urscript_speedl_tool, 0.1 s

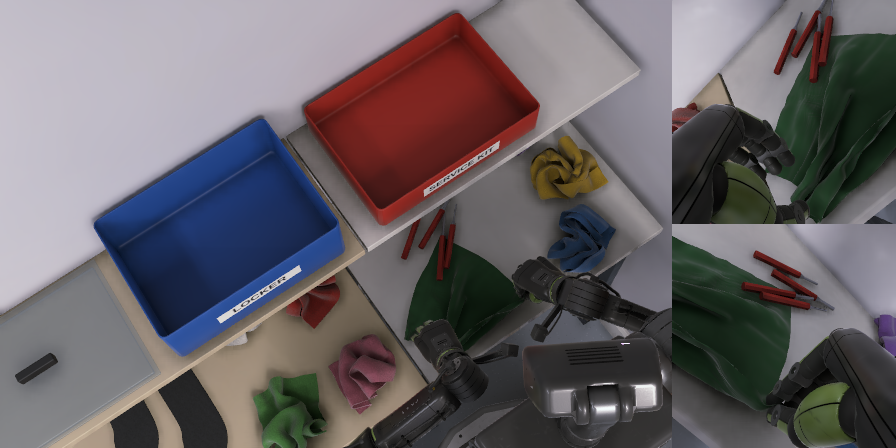R 207 1876 582, -2 100 4, -68 -4 73, 0, tips 15 41 124, 21 52 126, 4 48 126, -13 47 122, -27 49 110. L 36 1865 472, -2 100 3, 40 3 -92, 31, tips 15 -24 125, 21 -70 125, 4 -70 125, -13 -71 121, -27 -72 109. Base. Camera 1932, -9 92 37, 100 10 0

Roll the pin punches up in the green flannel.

speedl(in_tool([0.000, 0.000, 0.000, 0.00, 0.00, 0.00]), a=5) # right
rq_move(255) # right
set_thumb([0.000, 0.000, 0.000]) # right
set_index([0.000, 0.000, 0.000]) # right
set_middle([0.000, 0.000, 0.000]) # right
set_ring([0.000, 0.000, 0.000]) # right
set_little([0.000, 0.000, 0.000]) # right
speedl(in_tool([-0.043, -0.045, -0.056, 0.05, 0.00, 0.09]), a=5) # left
rq_move(172) # left
set_thumb([0.000, 0.000, 0.000]) # left
set_index([0.000, 0.000, 0.000]) # left
set_middle([0.000, 0.000, 0.000]) # left
set_ring([0.000, 0.000, 0.000]) # left
set_little([0.000, 0.000, 0.000]) # left
set_base([0.000, 0.000, 0.00])
